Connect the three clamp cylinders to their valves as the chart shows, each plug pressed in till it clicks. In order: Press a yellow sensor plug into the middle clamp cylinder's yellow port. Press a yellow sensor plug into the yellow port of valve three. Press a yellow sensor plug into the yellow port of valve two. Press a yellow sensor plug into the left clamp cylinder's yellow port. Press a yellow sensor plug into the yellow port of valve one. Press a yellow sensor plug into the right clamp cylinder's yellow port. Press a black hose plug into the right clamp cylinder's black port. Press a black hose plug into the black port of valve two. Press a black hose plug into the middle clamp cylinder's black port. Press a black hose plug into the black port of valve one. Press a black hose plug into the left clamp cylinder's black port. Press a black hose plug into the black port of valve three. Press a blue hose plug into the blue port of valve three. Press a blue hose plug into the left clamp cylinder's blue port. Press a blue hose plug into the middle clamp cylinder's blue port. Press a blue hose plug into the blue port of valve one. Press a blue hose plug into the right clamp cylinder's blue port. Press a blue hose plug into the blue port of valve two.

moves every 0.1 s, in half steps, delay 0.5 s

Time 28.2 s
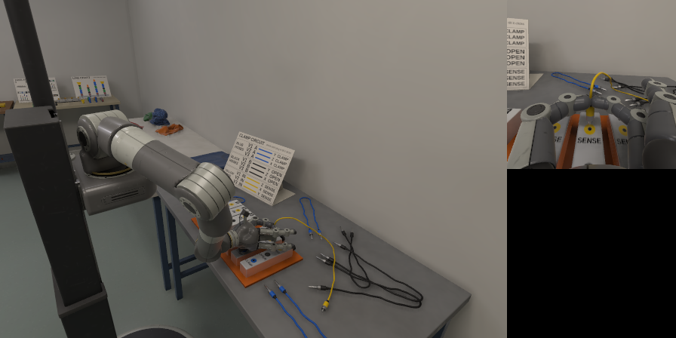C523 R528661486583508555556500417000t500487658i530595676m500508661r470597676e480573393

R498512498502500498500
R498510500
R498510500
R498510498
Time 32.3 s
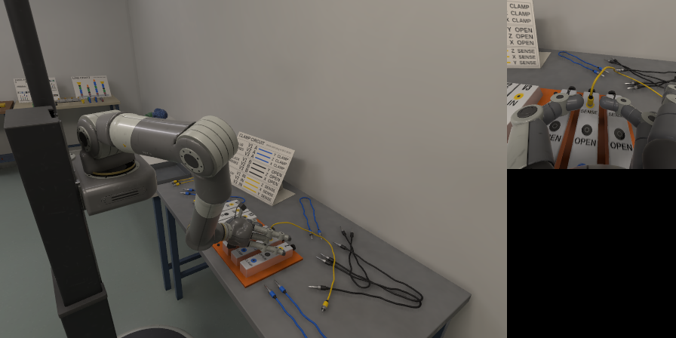C523 R518657478573536558562499422025t500475658i530623658m500523660r470617664e481544395

R555458467463508524500r500504496
R563460462463510522500
R566462457463510522500r500503497
R569466448463508522500r500503497
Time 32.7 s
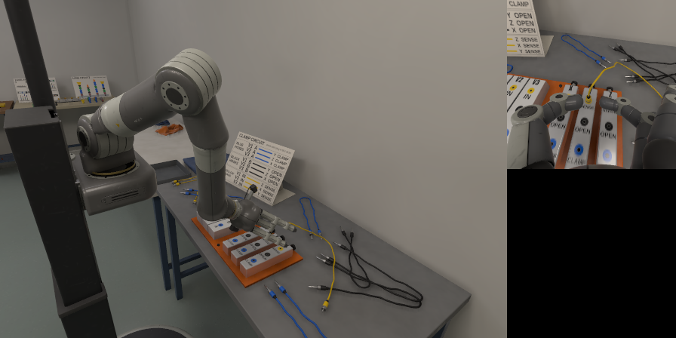C523 R519647476559561553567501425025t500475658i530625657m500523660r470619662e472514401

R573472440463504520500
R574486421463500522500
R572500403465496524500r500503497
R563522391470492525500
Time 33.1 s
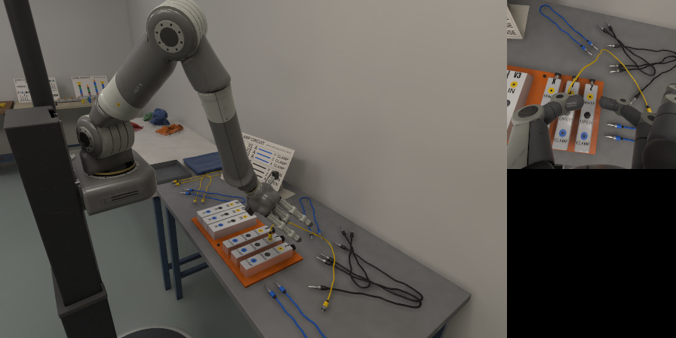C523 R530639468547582531563493423024t500475658i530625657m500522660r470621660e465492421

R557544388476486526500
R550566397486482525500r500503497
R546582406494482523500
R536586419499482518500r500503497
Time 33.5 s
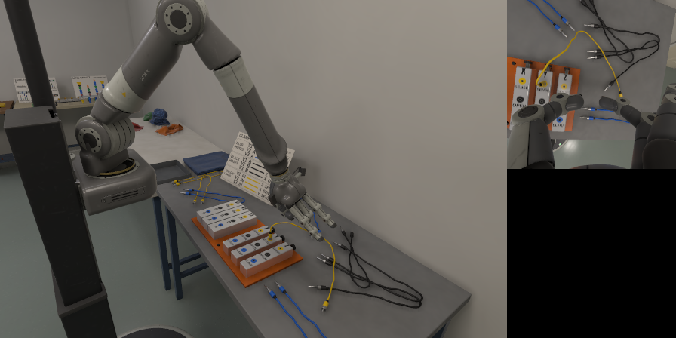C523 R545633454533594507563483424024t500475658i530625657m500522660r470620661e466487439

R528584437504484512500r500506494
R520576458505488507500
R512568472505492505500
R506554487505494503500
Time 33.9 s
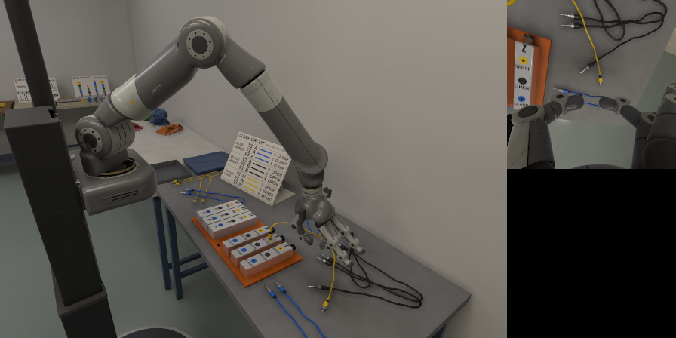C523 R558644428512599494575487435024t500475658i530625657m500522660r470619662e482508431

R503540495505496503500
R502522498
hold
hold
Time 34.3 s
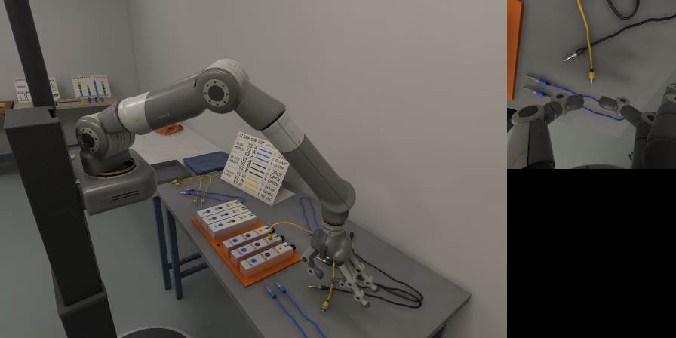C523 R563662415502600498583497444024t500475658i530625657m500522660r470618662e489528422

hold
hold
hold
hold
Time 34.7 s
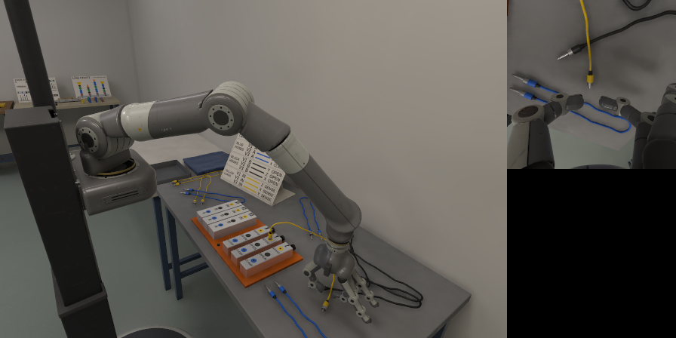C523 R564669414500600500584501446024t500475658i530625657m500522660r470619662e491534420

R504514512
R512530522500498498500
R515540530497498496500e512532512
R515542530497498496500e513534516
R510546523e511536516
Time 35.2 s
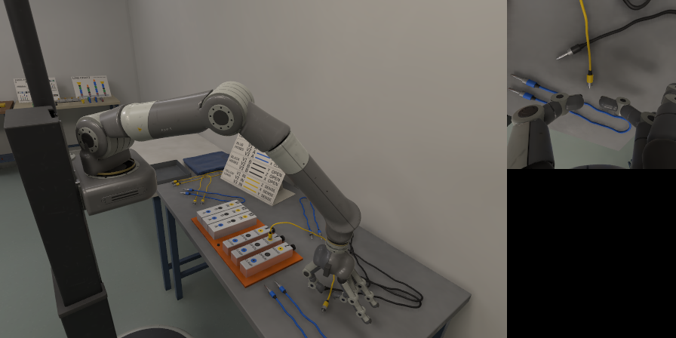C523 R564669414500600500584500446024t500475658i530625657m500522660r470619662e491534420

R508544515e510538513
R503536508500500498500e507528507
R500524502e502516502
R500512500e500508498
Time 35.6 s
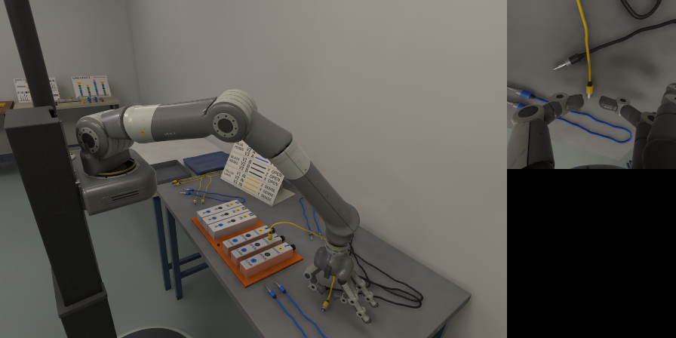C523 R567676419501600499584498446024t500475658i530625657m500522660r470619662e493538422

hold
hold
hold
hold
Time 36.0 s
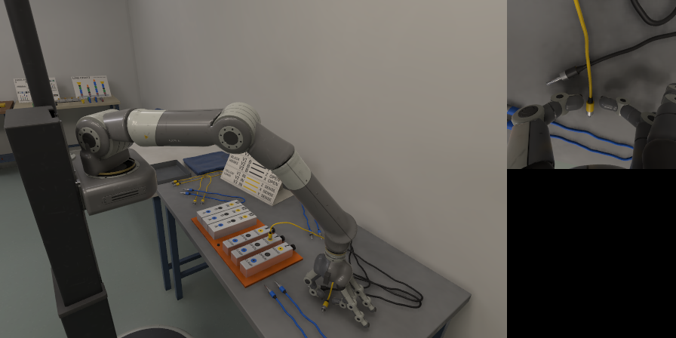C523 R568684421502600499585498447024t500475658i530625657m500522660r470619662e495546425

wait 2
Rt500505500m500496501
R500498498
Rm500495500
Rt500504500m500495500
Rm500495500
Rt500503500m500495500
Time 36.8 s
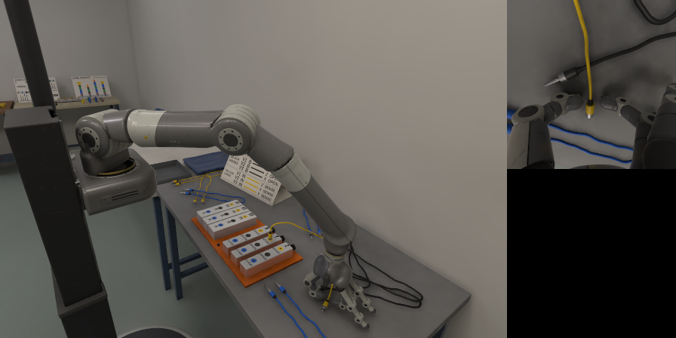C523 R568686422503600499585497447024t500475658i530625657m500522660r470619662e495548425

Rt500504500m500495500
Rt500504500m500495500
Rt500504500m500495500
Rt500504500m500495500
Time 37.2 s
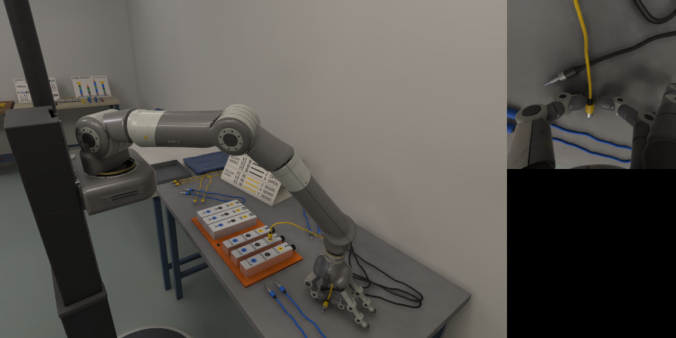C523 R568685421503600499585497447014t500480658i530625657m500517660r470619662e495547424

Rt500501500m500499500
Rt500503497i500498501m500494496r500504496
Ri500497503m500493495r500503498
Rt500505497i500496504m500491495r500501499
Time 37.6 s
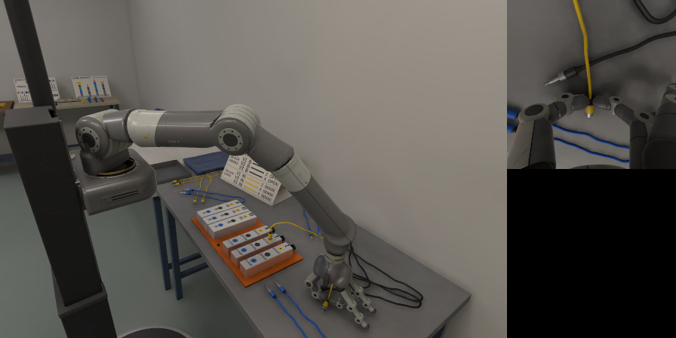C523 R568685421503600499585497447005t500484658i530625657m500512660r470619662e495547424

Rt500506497i500493506m500491495r500501499
Ri500496503m500490495r500499501
Rt500507496i500498502m500489494r500496503
hold
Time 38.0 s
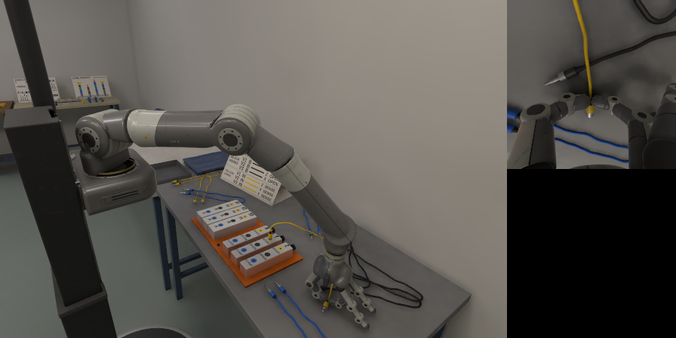C523 R568685421503600499585497447001t500485658i530623658m500510661r470618662e495547424

Rt500507496i500502498m500488493r500498502
Rt500508496r500497502
Ri500501499m500487492r500496502
Rt500509495i500502498m500486491r500497502
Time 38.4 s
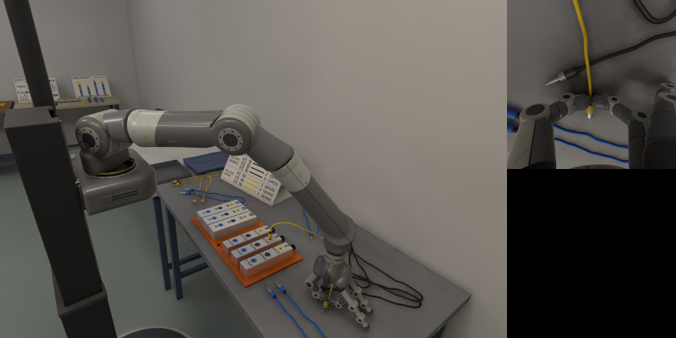C523 R568685421503600499585497447001t500485658i530616665m500509661r470619662e495547424

R500494500m500485491r500496503
R498484500i500503498m500484490r500495503
R498468500
R498454500t500510494i500504497m500483489
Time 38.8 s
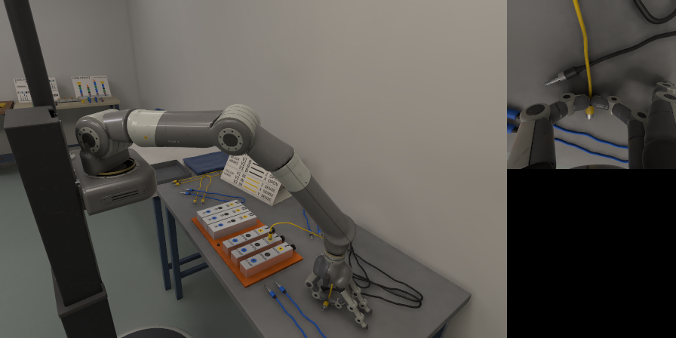C523 R568685421503600499585497447000t500486658i530613667m500509661r470615665e495547424

R502448500i500501499r500498501
R500448500t500511494m500482488r500497502
R500454502t500511493i500498501m500481487
R498464502i500496502r500497502
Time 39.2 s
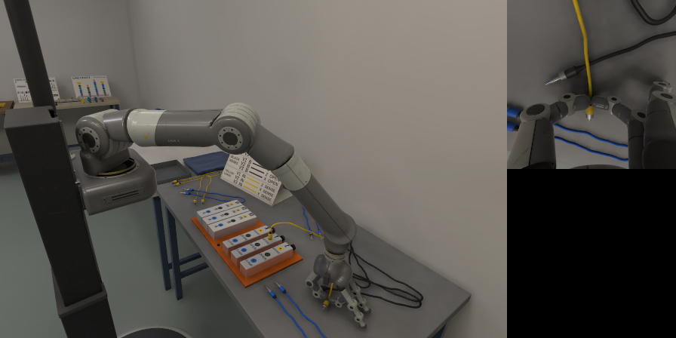C523 R568684421503600499585497447000t500486658i530611669m500509661r470611668e495546424

R500478500t500512493i500495503m500480486r500497501
R500490500t500513492i500494504m500479486r500497501
R500498500i500493504r500498501
Rt500514492m500478485r500498501
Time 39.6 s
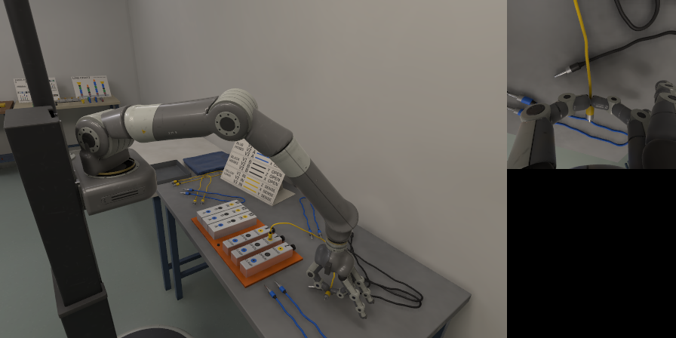C523 R568672421503600499585497447000t500486658i530613666m500509661r470606671e493535424

Rt500514491i500496502m500477484
Rt500515491i500495502m500476484r500497502
Rt500515490i500495502m500475482 B492500500
B478500500
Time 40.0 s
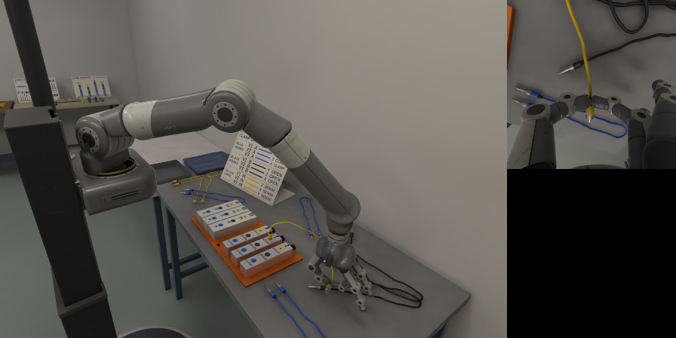C523 R568668421503600499585497447000t500487658i530607670m500509661r470602672e492533425

Rt500516489i500497502m500474481r500497501 B468500500
B470500500
Ri500497502r500497501 B481500500
hold
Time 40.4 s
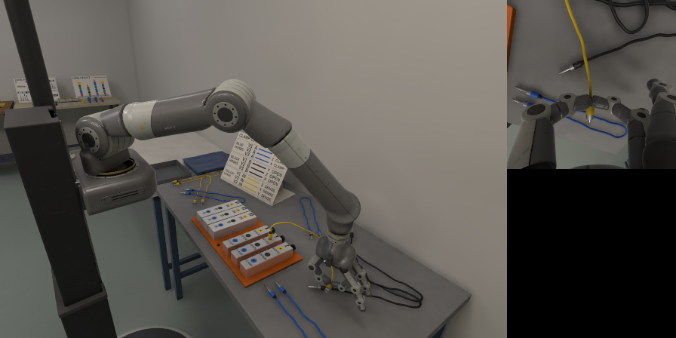C523 R568668421503600499585497447000t500487658i530602673m500509661r470600673e492533425

hold
hold
hold
hold
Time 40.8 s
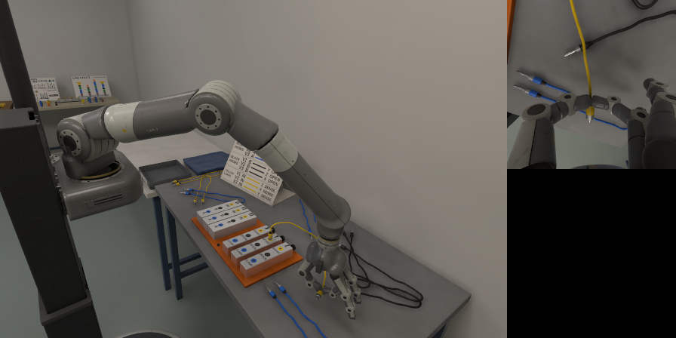C523 R558667414503600499585497447000t500487658i530597675m500509661r470597675e483533418

hold
hold
hold
hold
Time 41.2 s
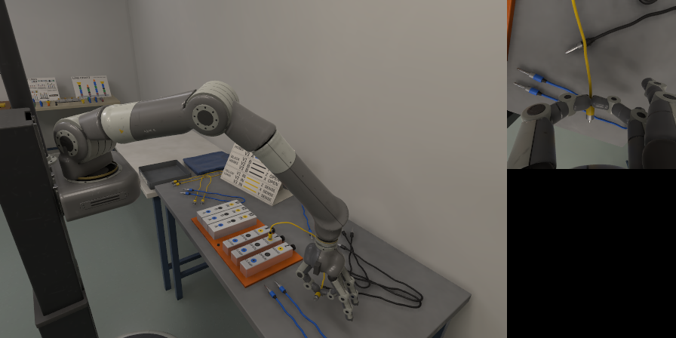C523 R558668414503600499585497447000t500487658i530596676m500509661r470596675e482533417

R498478502
R497456505498502500500
R495432517498504500500
R490418538500506500500
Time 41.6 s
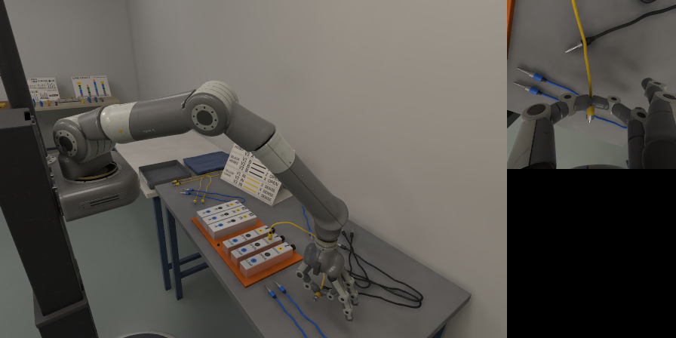C523 R558668414503600499585497447000t500487658i530595676m500509661r470596676e482533417

R486410563500506500500
R479412584500508500500
R474426601502512500500
R471444612502512500500e474446551
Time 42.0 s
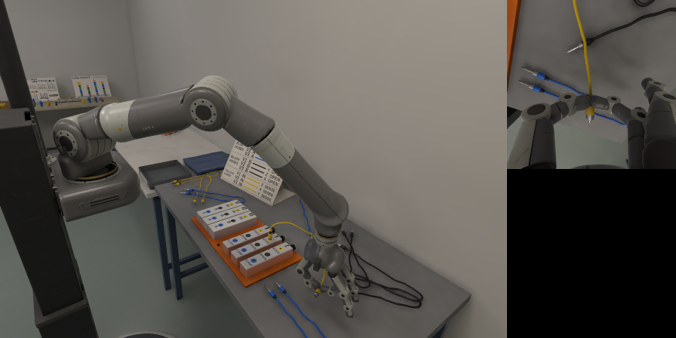C523 R557663414503600498584497446000t500487658i530595676m500509661r470596676e481529418

R468464619502512500500
R467480623504514497500
R465494625505514493500
R463498625507514491500
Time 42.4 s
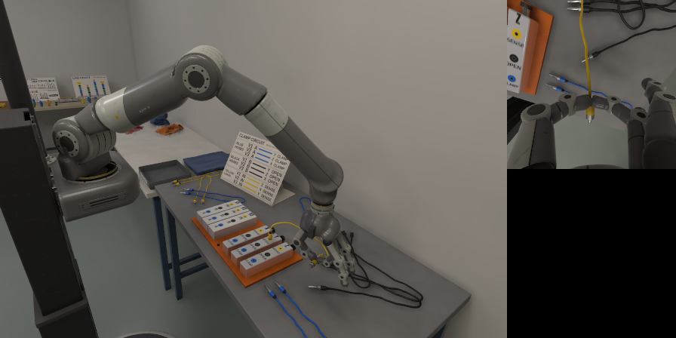C523 R554644427504600498581496442000t500487658i530595676m500509661r470596676e475513426

R463500625508516487500
R465502623511516482500
R465504625517514477500
R463502621522512474500
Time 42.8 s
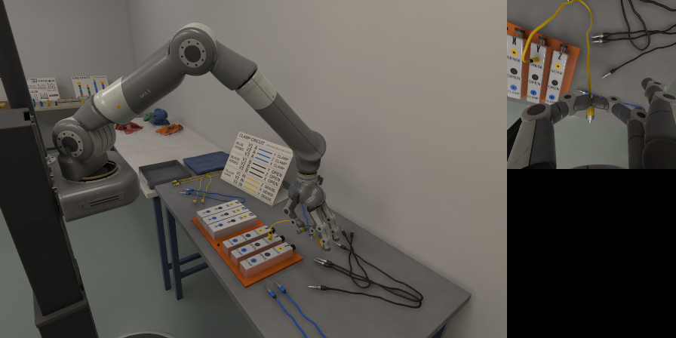C523 R547635456506600500574495433000t500487658i530595676m500509661r470596676e469501442

R462500618528510473500
R461500610532510473500
R460502593532508473500
R460504577532506473500e481498544
